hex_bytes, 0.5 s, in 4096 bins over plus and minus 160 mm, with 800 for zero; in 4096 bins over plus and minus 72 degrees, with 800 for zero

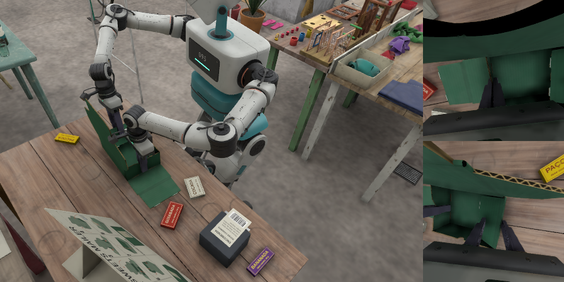R -327 858 877, 14 98 -17, -61 22 76, 46. L -208 895 721, 0 100 0, -63 0 78, 2. Base. Camera 1722, 4 71 70, 100 -6 0

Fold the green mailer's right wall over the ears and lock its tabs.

7FF8258887617FF800B08800800800800800800FFF800800800
